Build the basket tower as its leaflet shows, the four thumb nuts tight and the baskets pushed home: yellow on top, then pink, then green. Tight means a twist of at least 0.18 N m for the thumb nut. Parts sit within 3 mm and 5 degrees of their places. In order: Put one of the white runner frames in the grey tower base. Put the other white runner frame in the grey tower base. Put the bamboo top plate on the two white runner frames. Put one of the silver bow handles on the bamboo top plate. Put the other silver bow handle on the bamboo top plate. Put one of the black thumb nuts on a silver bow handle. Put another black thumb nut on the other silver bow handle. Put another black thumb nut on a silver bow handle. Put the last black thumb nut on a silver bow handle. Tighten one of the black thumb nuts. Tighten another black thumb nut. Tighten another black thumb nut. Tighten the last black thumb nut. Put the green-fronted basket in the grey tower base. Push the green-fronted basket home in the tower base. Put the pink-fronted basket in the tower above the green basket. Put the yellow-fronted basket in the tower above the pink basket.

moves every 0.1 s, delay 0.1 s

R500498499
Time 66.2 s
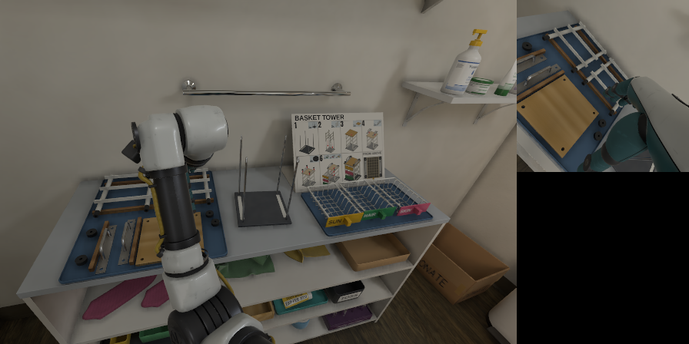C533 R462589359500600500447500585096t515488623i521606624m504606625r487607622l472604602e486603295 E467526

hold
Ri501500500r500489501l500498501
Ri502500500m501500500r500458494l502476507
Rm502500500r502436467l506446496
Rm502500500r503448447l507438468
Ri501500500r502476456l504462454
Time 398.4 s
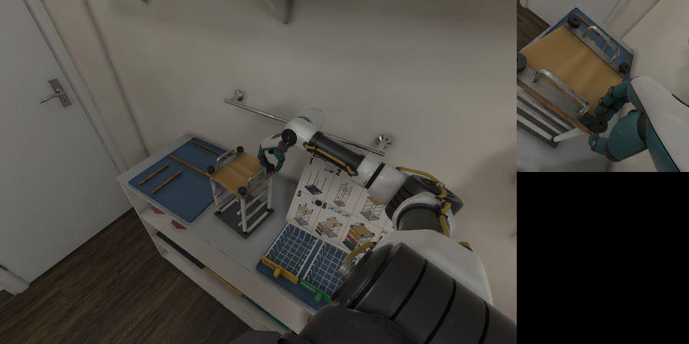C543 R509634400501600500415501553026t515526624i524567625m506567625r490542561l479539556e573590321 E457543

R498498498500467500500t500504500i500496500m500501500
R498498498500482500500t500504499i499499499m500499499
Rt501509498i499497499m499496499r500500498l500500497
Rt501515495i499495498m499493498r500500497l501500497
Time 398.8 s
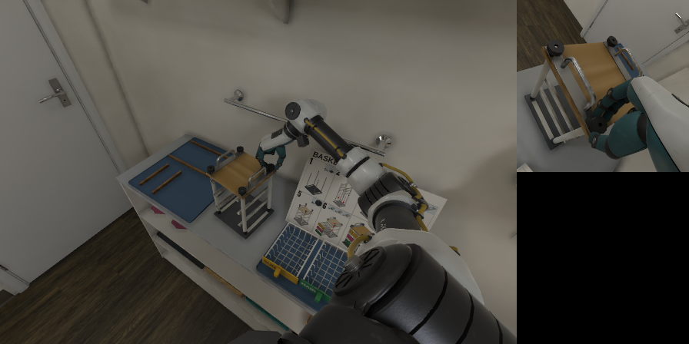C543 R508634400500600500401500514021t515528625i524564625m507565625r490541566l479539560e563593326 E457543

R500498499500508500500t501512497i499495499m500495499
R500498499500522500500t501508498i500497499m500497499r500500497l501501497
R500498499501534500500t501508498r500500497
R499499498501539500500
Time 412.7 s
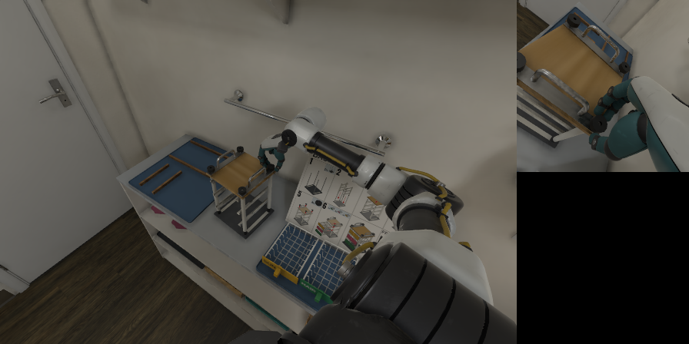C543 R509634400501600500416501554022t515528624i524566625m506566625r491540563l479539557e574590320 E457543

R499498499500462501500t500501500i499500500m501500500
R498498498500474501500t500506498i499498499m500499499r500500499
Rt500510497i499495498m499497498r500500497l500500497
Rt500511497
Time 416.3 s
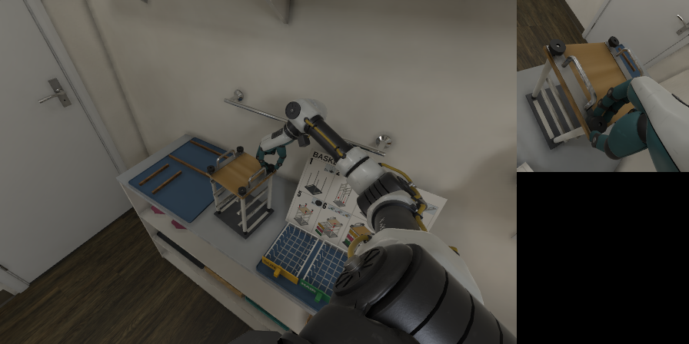C543 R509634400500600500401500513019t515530624i524564625m506564624r490540563l479539558e563593326 E457543

R500498499500529500500t500510497
R500498499500538500500t501509497i499496499r500500497l500500498
R499498498501539500500t501508498r500500497l500500498
R498498499501539500500t501509498l500500498
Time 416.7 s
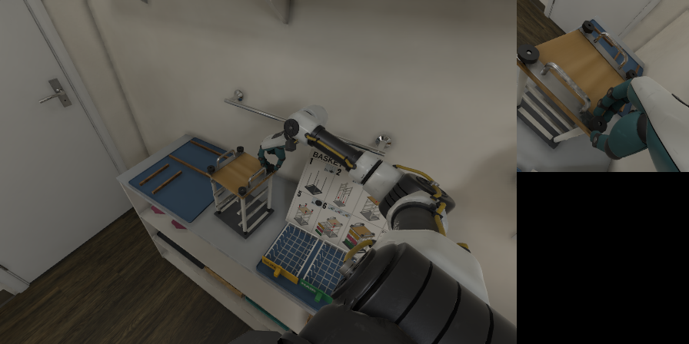C543 R509634400500600500414500551019t514530624i524564625m506564624r491540560l479540555e572590322 E457543

R498498499500541500500r499501497l500501498
R499498499500545501500t502510498i499495499m500496499l500501498
R499499500500550500500t503513496i499494498m499495498
R499498500500554500500r500501499l500501499
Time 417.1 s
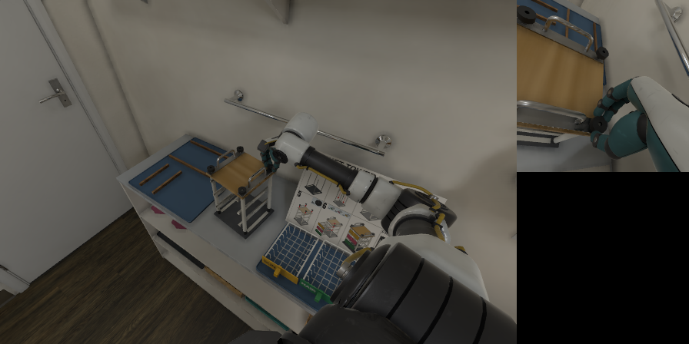C543 R509634400500600500459500591019t514530624i524564625m507564625r490541557l479541552e573596317 E457543

R499498500500554499500t503514496i499493498m499494498l500501499
R499498499500537499500r500502499
R499498499500516499500
R500499499500504499500
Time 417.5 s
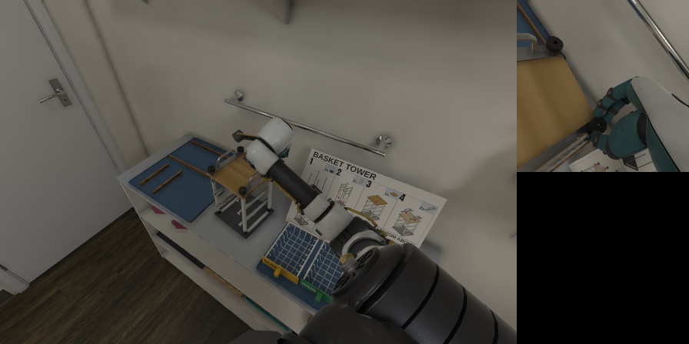C543 R509634400499600501517500598017t513530624i524562625m505564625r490543556l478542551e551615314 E457543

hold
hold
Rt503508498i499497499m500497499
R500499499499495500500t500501500i500499500m500499500
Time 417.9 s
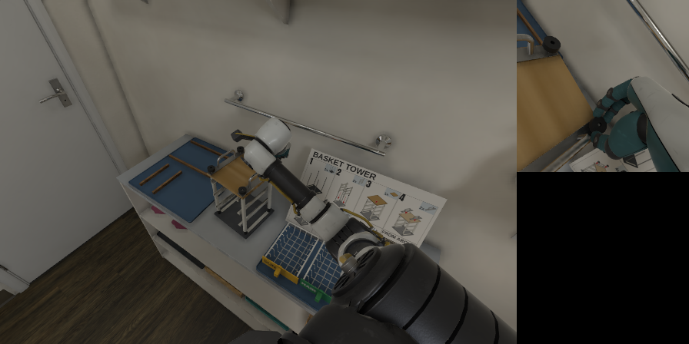C543 R509634400500600501519499598017t513530624i524562625m505563625r490543556l478542551e548616314 E457543

R500499500500477500500t500498500i500502500m500502500
R500499499500457500500t500496500i500504500m500504500
R500499498500447500500
R500498498499447500500m500502500
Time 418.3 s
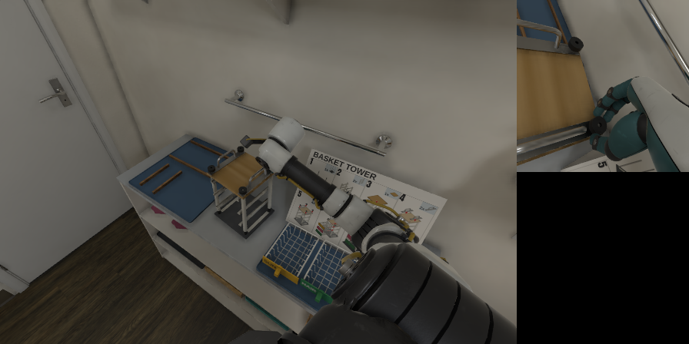C543 R509634400501600500479500598024t513527624i524565625m505566625r490543556l478542551e561609315 E457543

R499497498500452501500t501499500i500502500m500501500r500499502l500499501
R498497499500457501500
R498498499500461501500t502504500i499501500m501498500r500497510l501498509
R498498500500461501500t501505500m501496500r500498509l501498508
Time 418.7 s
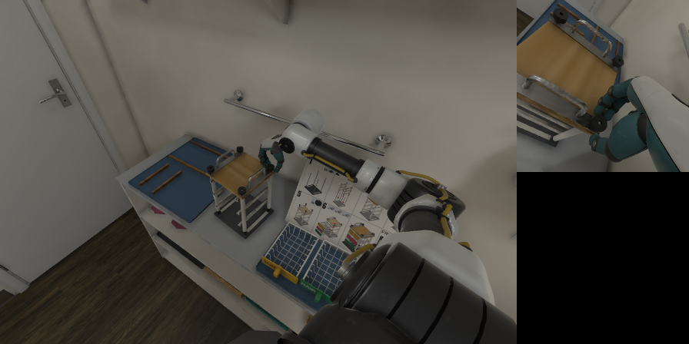C543 R509634400501600500423501564027t514526624i524568625m505568625r490542558l478541552e575591319 E457543

R499498500500461501500i500501500
R499498499500462501500t500504500i500501500m500496500
R498498498500474500500t500499500m500501500
Rt501507498i499497500m500497499r500500499l500500499
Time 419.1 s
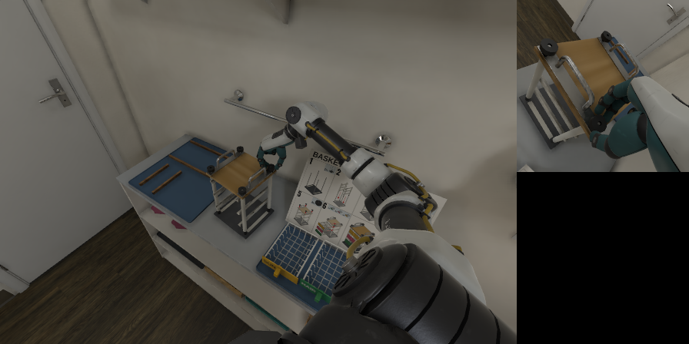C543 R509634400500600500402500518021t515530624i524569625m506564625r490540566l479539560e566592324 E457543

Rt501516495i499492499m500494498r500500497l501500497
R500498498500503500500
R500499499500516500500t501516495m500493497r500500497
R500499499500531500500t502518494i499495498m500491496r500500497l501500497
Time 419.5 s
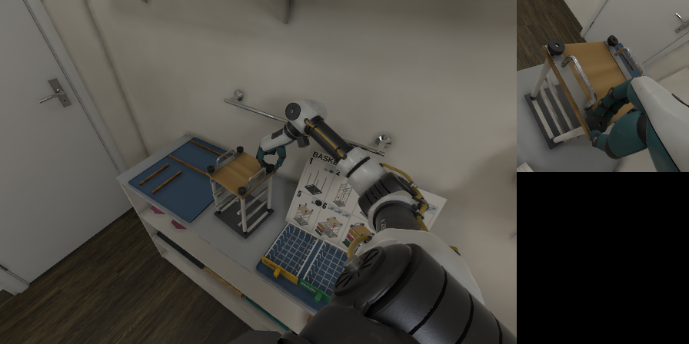C543 R509634400500600500401500517018t515531624i523564625m506564625r490540563l479539557e563593326 E457543

R499498498500538500500t503520493i499494498m499490496
R499498498500538500500t504514495i499496498m499493497r500500497
R498498499501539500500t505514496r500500497l500500498
R498498500501540500500i499495499m500492497l500500498
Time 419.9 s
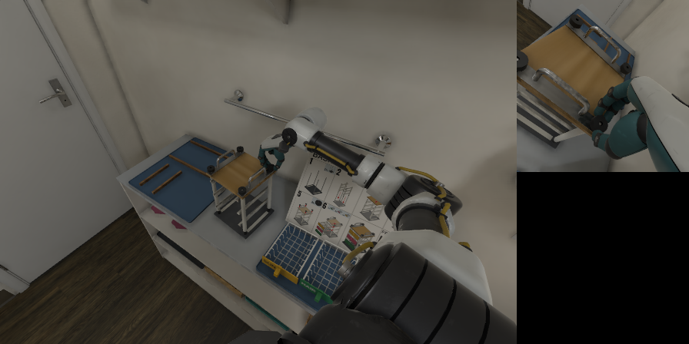C543 R509634400500600500422501563017t513532623i524565624m506564625r490540560l480539554e574590321 E457543

R497498499501531501500t506515495r500501497l500501498
R497497498500515501500t507517494i499493498m500492497
Rt509520493i499493498m500491497l500501499
R498498499t509521492i499492497m500490495r499501499l500501499
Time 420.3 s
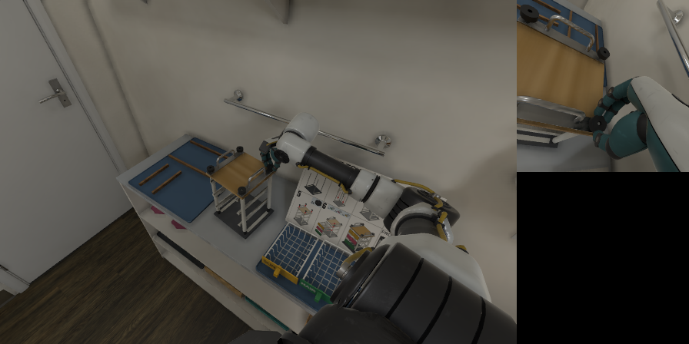C543 R509634400500600500448500586016t511533623i523564624m506563624r490541557l479540552e573595317 E457543

Rt510523492i498490497m500488495
Rr500502499l500501499
Rm499489496
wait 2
R498498499500514500500t511523491r499501500l500501500
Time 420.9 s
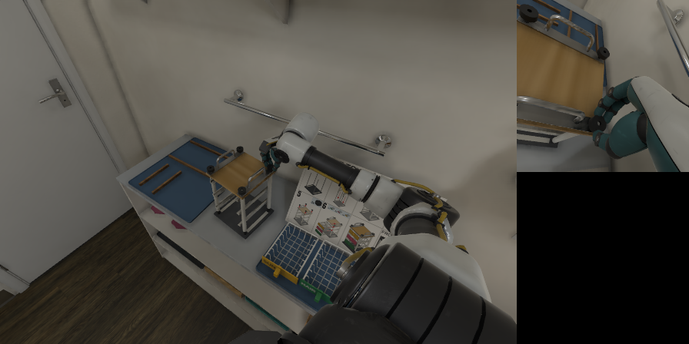C543 R509634400500600500448500585015t511533623i523564624m506562624r490543556l478541551e573595317 E457543

R498498499500527500500
R497498499500534500500
R497498499500535500500
R497498499500536500500
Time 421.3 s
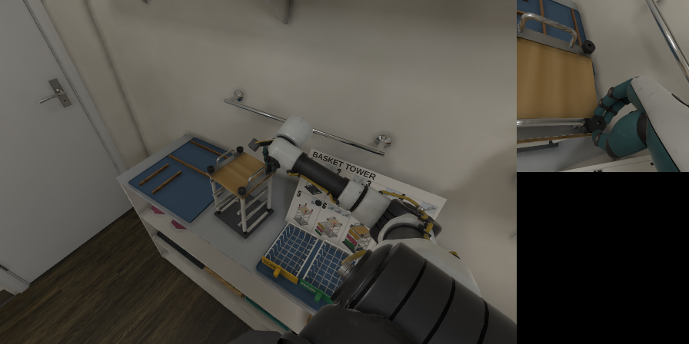C543 R509634400500600501475499597015t512533623i523564624m506562624r490543556l478542551e566604315 E457543

R497498499499533500500t512523492
R497498499499522499500
Rt514523491i498489496m500492496
hold
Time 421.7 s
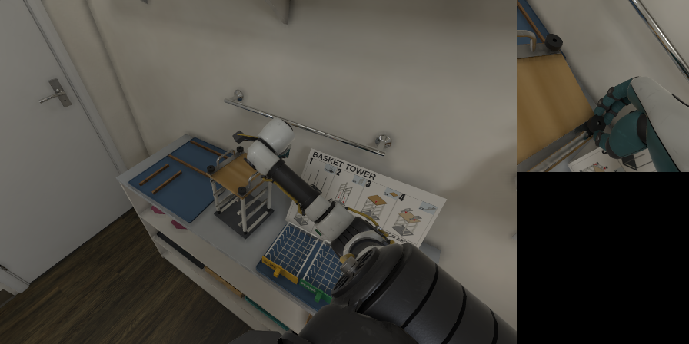C543 R509634400500600500517500599014t511533623i524564624m506560624r490543556l478542551e550615314 E457543

hold
Rt516523491
hold
hold
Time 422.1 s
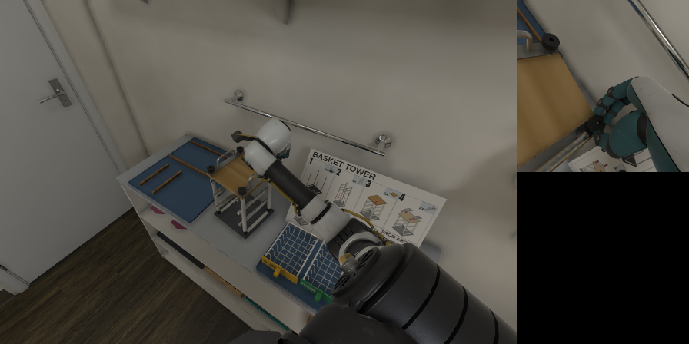C543 R509634400500600500518499598014t511534623i524565624m506560624r490543556l478542551e548616314 E457543

R499499499500500500500
hold
Rt516523491i497487496
R498499500
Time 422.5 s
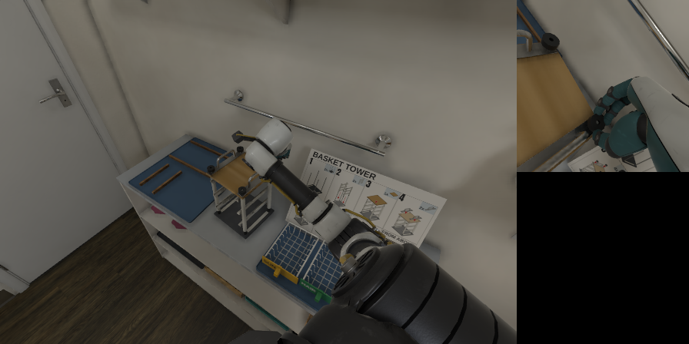C543 R509634399500600501518499598014t512534623i524565624m506559624r490543556l478542551e549616314 E457543

Rt513521492i497488496m500494497
Rt506510497i498495498m500497499
Rt500499500i500501500m500501500
Rt500497500i500503500m500503500
